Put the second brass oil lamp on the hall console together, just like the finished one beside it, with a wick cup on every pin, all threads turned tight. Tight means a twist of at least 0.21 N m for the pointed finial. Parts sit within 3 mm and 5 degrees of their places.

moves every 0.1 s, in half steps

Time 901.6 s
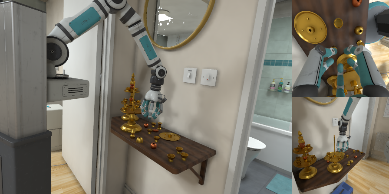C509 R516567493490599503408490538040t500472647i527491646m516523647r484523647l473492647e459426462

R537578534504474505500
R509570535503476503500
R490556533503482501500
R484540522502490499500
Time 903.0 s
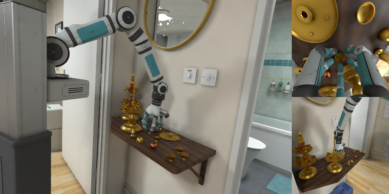C509 R517587501486599503403486521037t500474647i527491646m516522647r485522647l474492647e471444471

R497508499t500506500i490503500m494491500r506491500l510503500
Ri495501500m497495500r500499500l506502500
Rt500503499i499500500m498498499r502497499l502501499
Rt500506497i495502496m496494495r505493495l506502496
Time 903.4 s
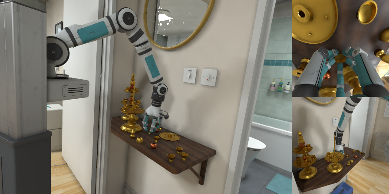C509 R516589501487599503403486521030t500478648i522493648m513518648r486519648l480493648e471445471

Rt500509495i490504494m493490493r508489493l511504493
Rt500511495i488504493m491488492r510487492l513504493
Rr509488493
hold
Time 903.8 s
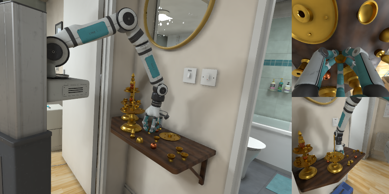C509 R516589501487599503403486521027t500479647i520493646m513517647r487518647l480494647e471445471

Ri489505495m492489494
R498496501
hold
hold
hold
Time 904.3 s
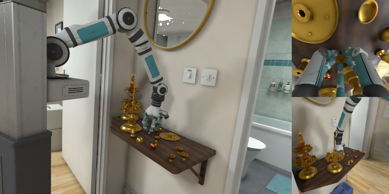C509 R516589502487599503403486521027t500479647i521493646m513517647r487518647l480494647e471445471

R504476498
R509450500
R515422509
R515406515499500503500
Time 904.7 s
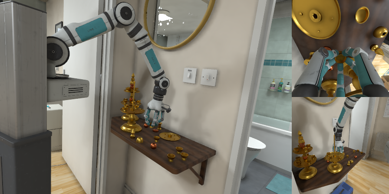C509 R519577503487599503403486521027t500479647i521493646m513517647r487518647l480494647e468440469

R500396520
R477396521500498500500
R451404524
R435418526500498500500
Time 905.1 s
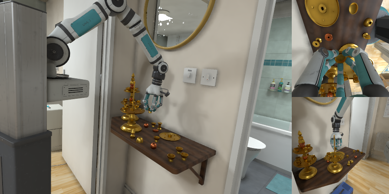C509 R513556508487599503403486521027t500479647i521493646m513517647r487518647l480494647e457427467

R431442526500498500500
R438466523
R456490515
R475506509
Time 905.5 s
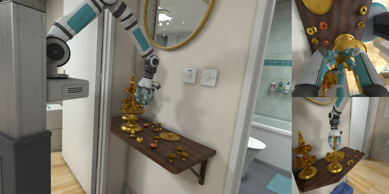C509 R502550512487599503403487520027t500479647i520493646m513517647r487518647l480494647e448420466

R490510502501498502500t500510495i489506494m491490493r508488493l513502494
hold
hold
hold
